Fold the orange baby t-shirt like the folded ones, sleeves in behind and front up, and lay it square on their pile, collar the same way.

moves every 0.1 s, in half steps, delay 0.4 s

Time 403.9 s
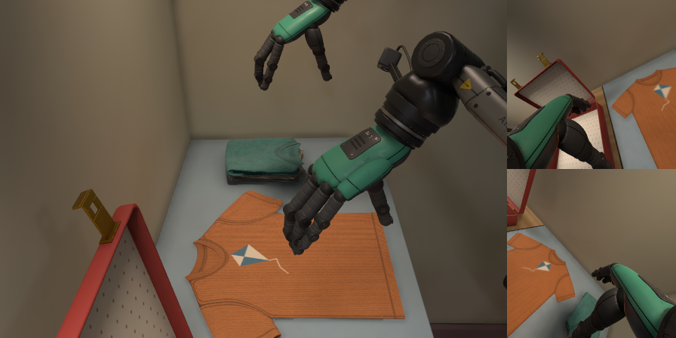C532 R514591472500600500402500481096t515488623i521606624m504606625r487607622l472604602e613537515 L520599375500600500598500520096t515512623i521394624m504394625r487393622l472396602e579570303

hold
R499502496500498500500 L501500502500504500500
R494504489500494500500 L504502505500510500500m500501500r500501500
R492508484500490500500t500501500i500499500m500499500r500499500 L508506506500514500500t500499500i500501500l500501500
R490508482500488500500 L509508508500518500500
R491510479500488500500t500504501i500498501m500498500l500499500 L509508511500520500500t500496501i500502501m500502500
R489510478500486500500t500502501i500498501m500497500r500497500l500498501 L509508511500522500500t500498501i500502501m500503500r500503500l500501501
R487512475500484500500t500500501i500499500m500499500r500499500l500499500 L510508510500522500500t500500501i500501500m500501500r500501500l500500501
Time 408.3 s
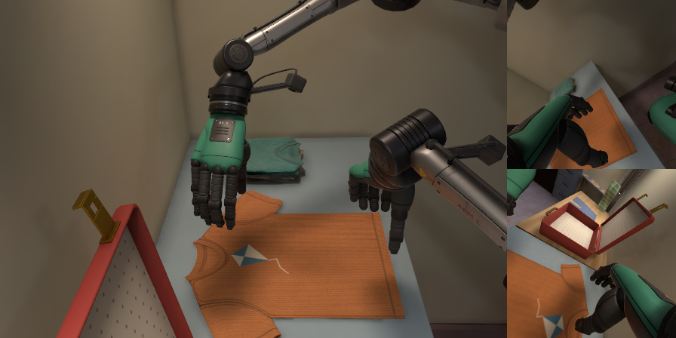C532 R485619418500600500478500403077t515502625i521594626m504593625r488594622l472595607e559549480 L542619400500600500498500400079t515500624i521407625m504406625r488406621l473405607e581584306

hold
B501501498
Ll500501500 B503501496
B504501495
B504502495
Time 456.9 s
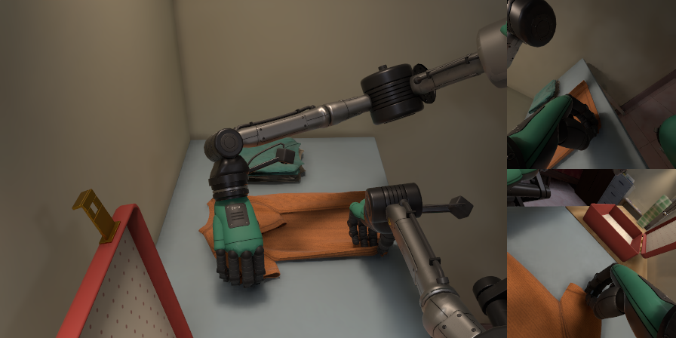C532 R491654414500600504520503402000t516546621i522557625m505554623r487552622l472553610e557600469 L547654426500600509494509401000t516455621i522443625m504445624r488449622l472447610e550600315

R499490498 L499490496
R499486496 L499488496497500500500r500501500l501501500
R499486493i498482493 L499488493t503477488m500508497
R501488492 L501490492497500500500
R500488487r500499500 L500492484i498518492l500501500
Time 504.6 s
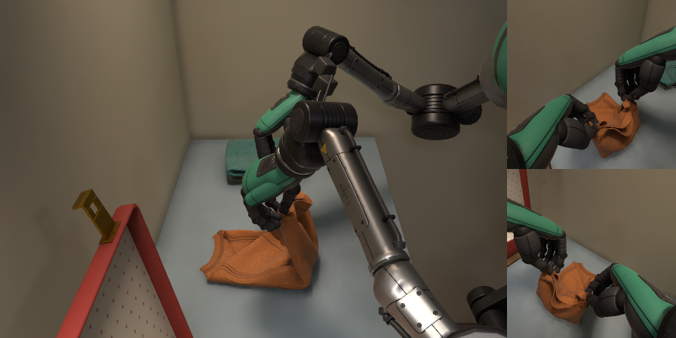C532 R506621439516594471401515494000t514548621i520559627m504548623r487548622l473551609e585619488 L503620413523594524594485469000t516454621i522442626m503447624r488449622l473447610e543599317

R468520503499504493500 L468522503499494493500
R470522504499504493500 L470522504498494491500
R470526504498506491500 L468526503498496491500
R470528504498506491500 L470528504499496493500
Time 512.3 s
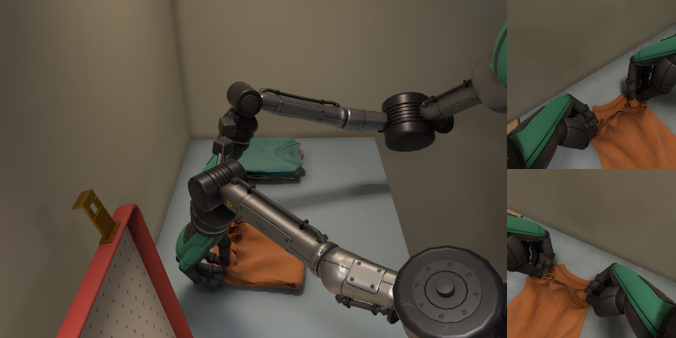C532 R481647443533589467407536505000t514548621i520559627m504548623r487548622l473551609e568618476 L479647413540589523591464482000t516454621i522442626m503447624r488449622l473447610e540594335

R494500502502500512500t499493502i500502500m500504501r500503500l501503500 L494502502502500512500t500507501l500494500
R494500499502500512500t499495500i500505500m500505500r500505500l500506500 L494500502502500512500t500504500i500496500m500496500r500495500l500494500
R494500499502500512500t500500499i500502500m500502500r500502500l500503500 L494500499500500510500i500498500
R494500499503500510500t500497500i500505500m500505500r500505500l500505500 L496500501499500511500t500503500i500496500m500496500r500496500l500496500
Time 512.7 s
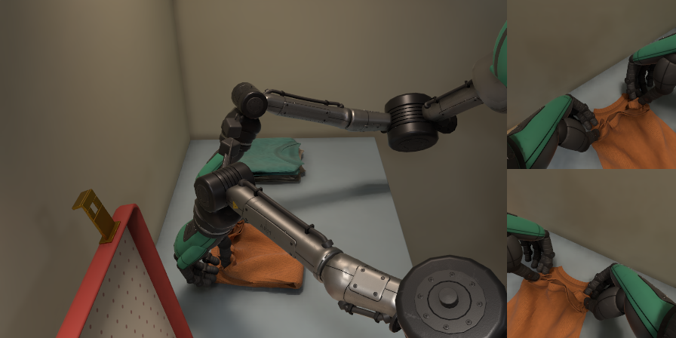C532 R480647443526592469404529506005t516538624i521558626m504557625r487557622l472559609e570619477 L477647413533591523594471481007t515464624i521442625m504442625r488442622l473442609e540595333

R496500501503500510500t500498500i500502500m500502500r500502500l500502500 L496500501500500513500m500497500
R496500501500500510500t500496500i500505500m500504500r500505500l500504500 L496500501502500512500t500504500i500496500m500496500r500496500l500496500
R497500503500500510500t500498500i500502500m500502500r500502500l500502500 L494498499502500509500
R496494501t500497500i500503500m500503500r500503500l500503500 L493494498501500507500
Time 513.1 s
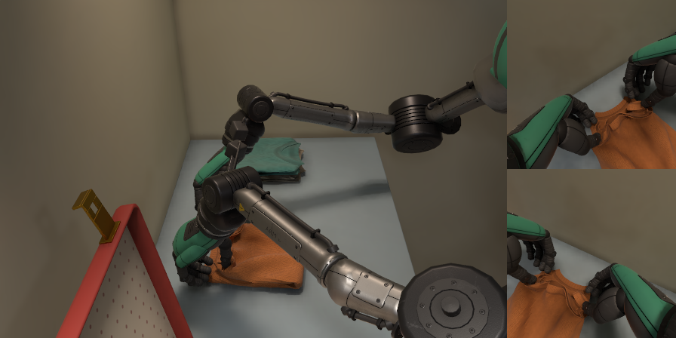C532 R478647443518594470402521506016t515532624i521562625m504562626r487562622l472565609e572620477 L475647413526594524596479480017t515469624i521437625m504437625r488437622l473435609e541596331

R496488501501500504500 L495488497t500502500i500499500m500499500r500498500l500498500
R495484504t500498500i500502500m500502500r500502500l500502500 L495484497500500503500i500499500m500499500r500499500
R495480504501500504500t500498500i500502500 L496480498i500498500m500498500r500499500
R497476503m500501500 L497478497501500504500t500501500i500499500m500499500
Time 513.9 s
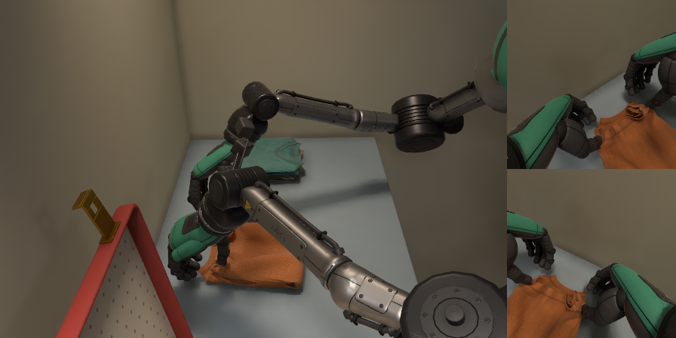C532 R476644444509596472401511506028t515526624i521569625m504568626r487569622l472571609e574620479 L473644413517596524597488480028t515475624i521431625m504431625r487431622l473429609e541596328

R521480501503494503500 L522480492499508506500e500492472
R527480501501492504500 L528482487498508504500
R533480502501492504500 L531480487498508504500
R537482503503492503500 L535482486499508506500
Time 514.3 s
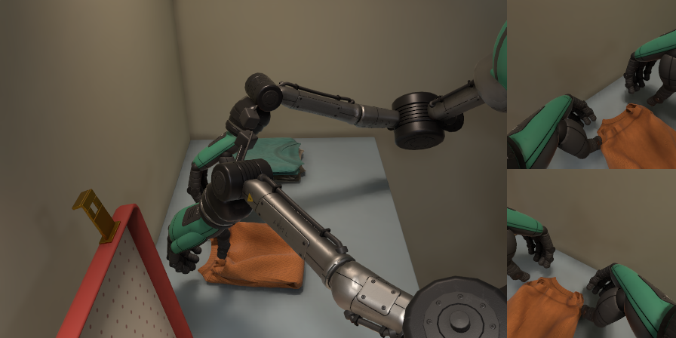C532 R477640445507596473400508503029t515525624i521569625m504569626r487569622l472571609e574619480 L474639412514596524597491478029t515475624i521431625m504431625r487431622l473429609e540595326

R537482503503492503500 L535480486499506506500
R524488501 L524488491500504503500
hold
R500500500500500500500
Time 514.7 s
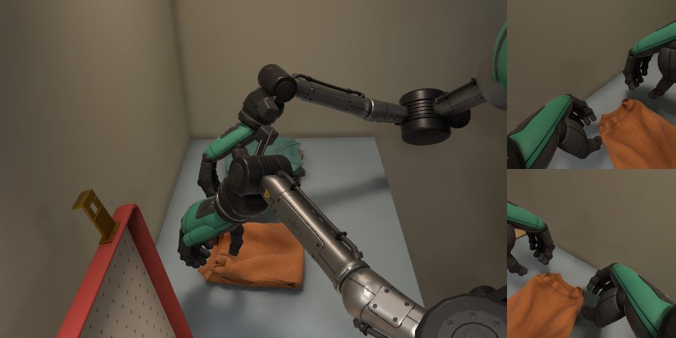C532 R483636445505597475400505498029t515525624i521569625m504569626r487569622l472571609e579619483 L479636410512597523596495473029t515475624i521431625m504431625r487431622l473429609e541594319

hold
hold
hold
R511498494501502502500 L508492491498502501500
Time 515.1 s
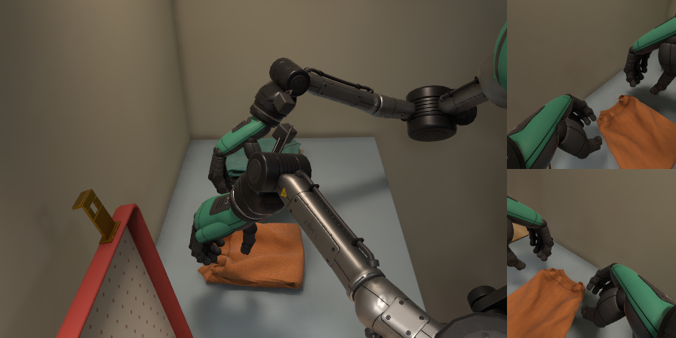C532 R487634445505597476400504495029t515525624i521569625m504569626r487569622l472571609e582619486 L483634408510597522595497470029t515475624i521431625m504431625r487431622l473429609e541594314

R518498488503502503500 L516486484
R523498484504502505500 L519480479498504501500
R524500485505504506500 L519480476498504501500
R526500484505504506500 L521480475497506503500
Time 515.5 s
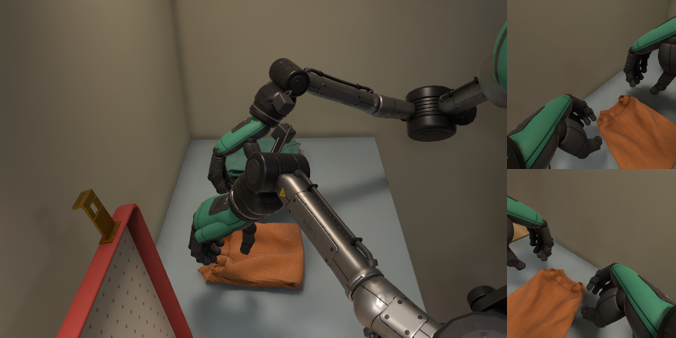C532 R487634445504597476400503496029t515525624i521569625m504569626r487569622l472571609e582619486 L483634408510597522595497470029t515475624i521431625m504431625r487431622l473429609e541594315

R529500481507504505500 L525478474497506503500
R529500479507504505500 L527476473497506503500
R531500477506504508500 L525476471497506503500
R531500477506504508500 L527476473497506503500
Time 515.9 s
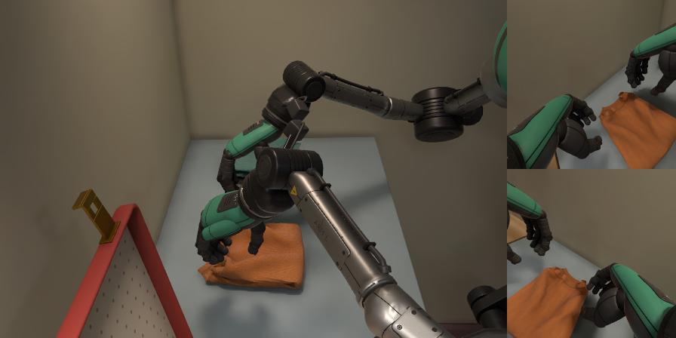C532 R491634442500598479400499498029t515525624i521569625m504569626r487569622l472571609e586620487 L487630404509597521595498468029t515475624i521431625m504431625r487431622l473429609e542593310

R531500477508506506500 L527476473497506503500e507484468
R529500479508506506500 L528478474496506501500
R528500477508506509500i500499500 L526478476496506501500
R528500477508506509500 L526476476
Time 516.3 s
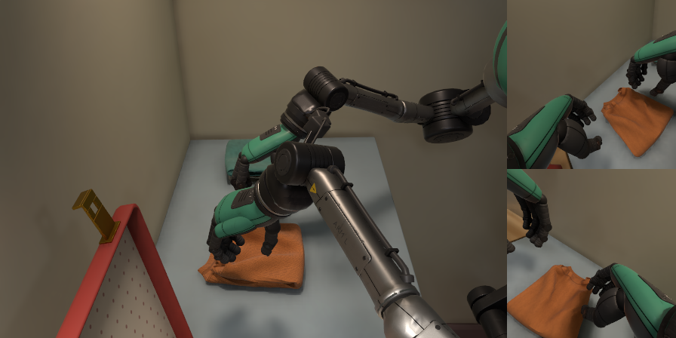C532 R497634438494598484400494501029t515525624i521569625m504569626r487569622l472571609e591621487 L492625398507598518593500464029t515475624i521431625m504431625r487431622l473429609e544592303

R528502477509504508500 L528478477497504500500
R526506476508504506500 L528480477497504500500
R524512475505504506500 L526480476
R524520475505504506500 L525480477498502501500
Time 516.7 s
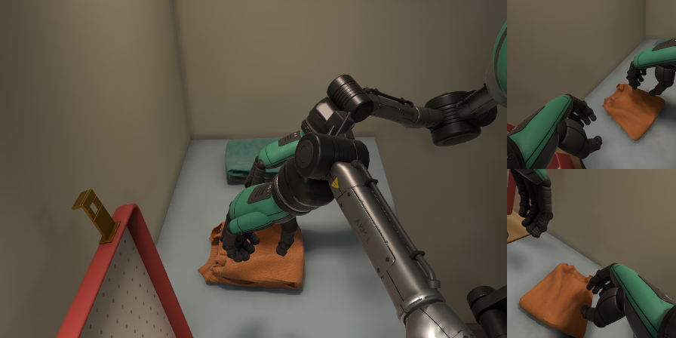C532 R503634434488599490401488505029t515525624i521569625m504569626r487569622l472571609e594623487 L498620392506599515592500460029t515475624i521431625m504431625r487431622l473429609e546589296

R523526478508502506500 L526480478496502501500
R522528479508502506500 L525480480496504501500
R516530482507504505500 L524480482
R511528485505504506500 L524482482497502500500
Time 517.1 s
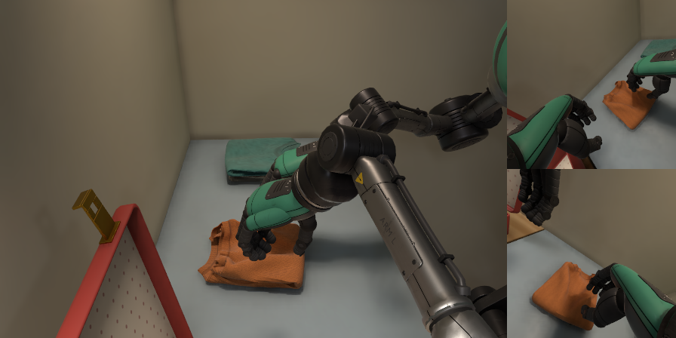C532 R508636429482598495402483508029t515525624i521568625m504569626r487569622l472571609e597625486 L504616387506599514591500458029t515475624i521431625m504431625r487431622l473429609e548588291

R506526492504502505500 L522484482497502500500
R503524497503502503500 L520486486498504501500
R502522499 L518488488498504501500
R500522500 L518488488497502500500
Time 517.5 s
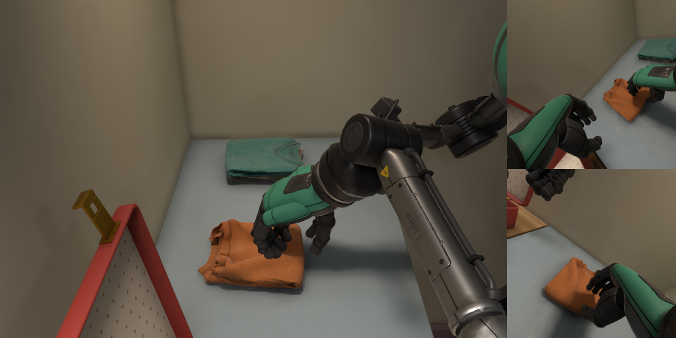C532 R512642425478598500403478509029t515525624i521568625m504569626r487569622l472571609e601627484 L509612383505599512590500456029t515475624i521431625m504431625r487431622l473429609e550586287

R500520500 L517490489497502500500
R500518500 L515492493
R500516500 L513492494498502501500
R499516498 L512492495498502501500
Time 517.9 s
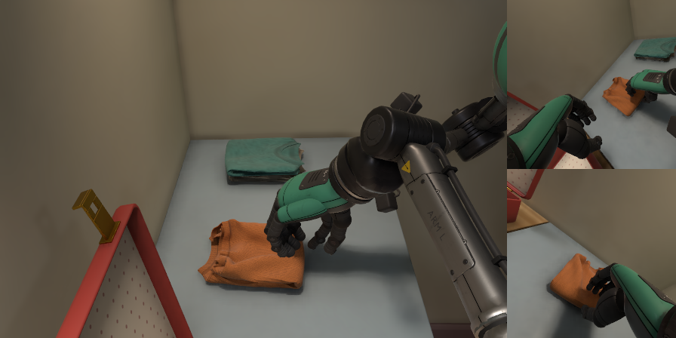C532 R513647424476597502403476510029t515525624i521568625m504569626r487569622l472571609e603628483 L513609380505599510589501454029t515475624i521431625m504431625r487431622l473429609e552584284

R499514498 L512494495497502500500
R498512501 L509496495497502500500
R498510501 L507496496
R498506501 L504496499
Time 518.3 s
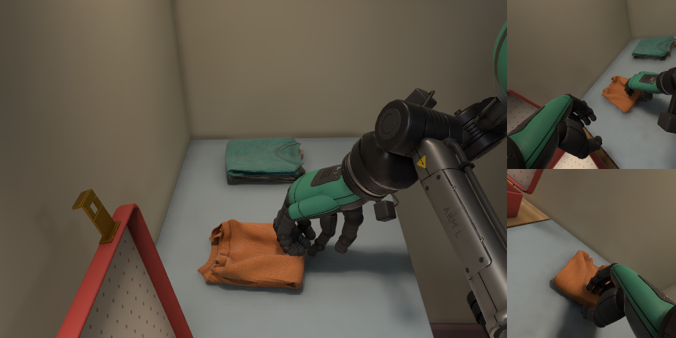C532 R512651424476597502403476510029t515525624i521568625m504569626r487569622l472571609e605629483 L516607378504600509588500453029t515475624i521431625m504431625r487431622l473429609e553583282

hold
hold
Rt501500500
hold
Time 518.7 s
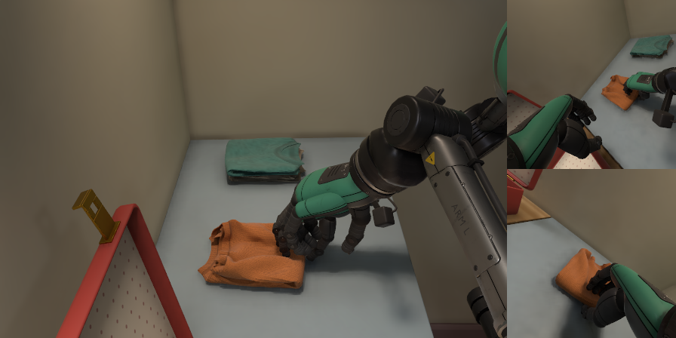C532 R512653424476597502403476510029t514525624i521568625m504569626r487569622l472571609e605629482 L518607377504600508588500452029t515475624i521431625m504431625r487431622l473429609e554583281

hold
R497504500501500502500t501502500i500499500m500499500r500495500l500496500
R497504500501500504500t501507499i500496499m500498499r500494500l500494500
R497504500499500506500t501515496i499492498m500496498
R498502501501500507500t502523493i499488497m500493498r500497500l501497500
R500500500501500507500t503525490i499486496m500492498r500498500l500498500
R500500500501500507500i500489496m500493498r500497500l500497500
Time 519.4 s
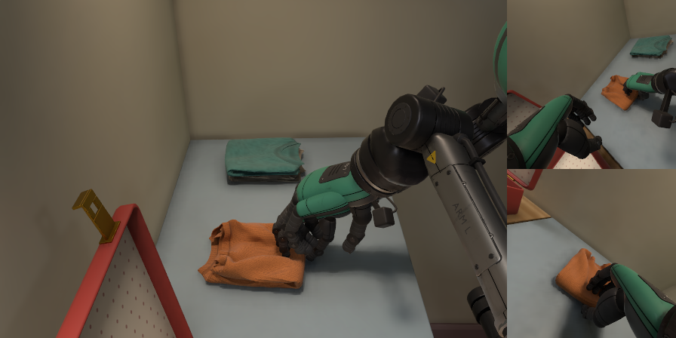C532 R512653424475597503404475509027t515526624i521567625m504568625r487566622l472569609e605629482 L518607377504600508588500452029t515475624i521431625m504431625r487431622l473429609e554583281

R499500498502500509500t502514494i500489497m500494499r500496500l500497500
R498500501502500512500t502514494i500488496m500494499l500497500
R498502501500500513500t502515494r500497500l500497500e512494508
R500502500501500514500t502516493i499486495m500494498r500496500l500496500
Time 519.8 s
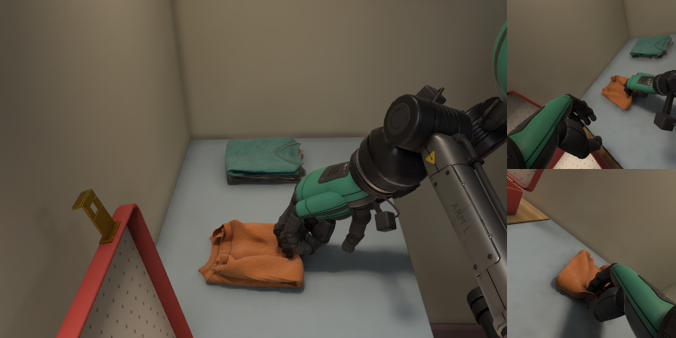C532 R511653424471596503405470509001t516544619i520559624m504561623r487562622l472564609e607629483 L518607377504600508588500452029t515475624i521431625m504431625r487431622l473429609e554583281

R500500500501500514500
R500500500502500512500t502517492i499485495m501494498
R500500500499500508500t502518491i500484494m501493498r501498499l500499500
R502502499499500506500i500483494l500498500
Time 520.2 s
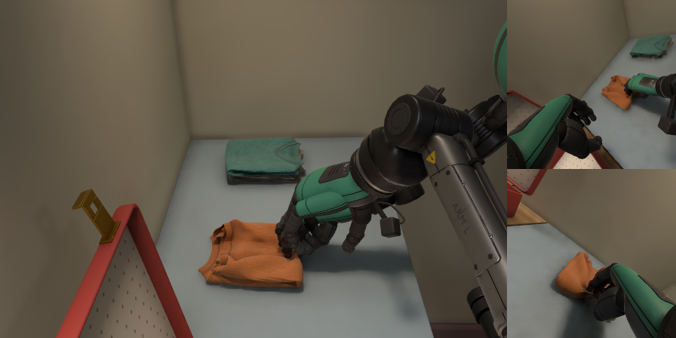C532 R511654425463593504408463509000t517545620i521559624m504559624r487558622l472560609e609628483 L518607377504600508588500452029t515475624i521431625m504431625r487431622l473429609e554583281

Ri499484494r500498500
Rt501517492r500498500
Rt501516493i498486495r500498500
Rt502520491i499483494m500493498l500499500
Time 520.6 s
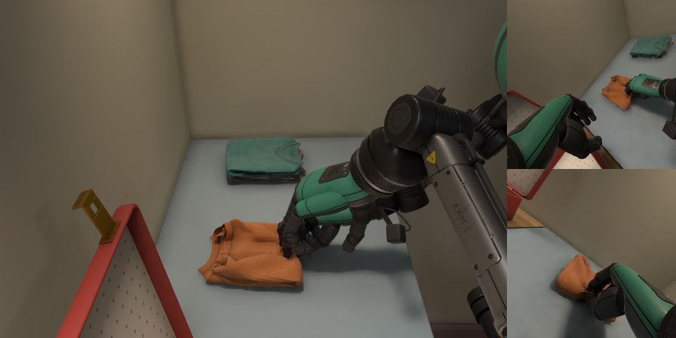C532 R510653424456590504411455509000t517545621i522559625m504557624r487556622l472557609e612628484 L518607377504600508588500452029t515475624i521431625m504431625r487431622l473429609e554583281

Rt502521490i499483493m500493497r500498500
Rt502522489i498482493m500492497l501498500
Ri498481492r500497499
hold
Rm501492496l500499500
Rt502523488
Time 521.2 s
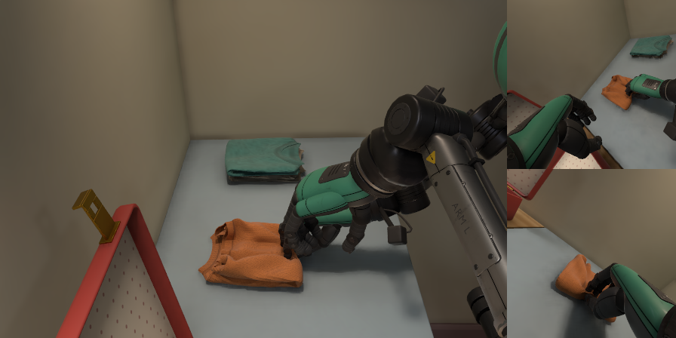C532 R511654424455589504411455509000t517545621i522558626m504556625r487554622l472555609e612628484 L518607377504600508588500452029t515475624i521431625m504431625r487431622l473429609e554583281

Rr500499500
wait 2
R500494500
R500490500
R500486500500500497500
R497486500
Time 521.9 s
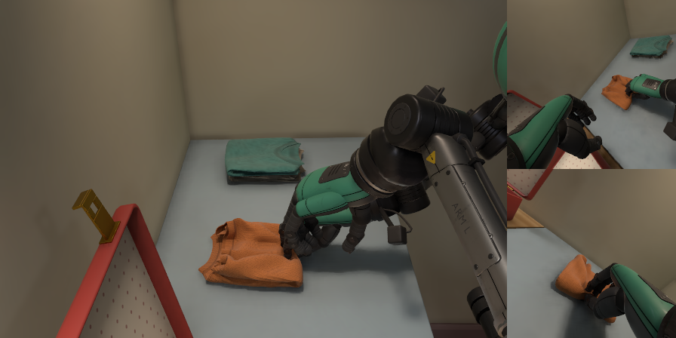C532 R511654424455589504411455509000t517545621i523558626m505556625r487552622l473553609e612628484 L518607377504600508588500452029t515475624i521431625m504431625r487431622l473429609e554583281

R497484500500500497500
R497482500
R497478500500500497500
R496476501499500496500
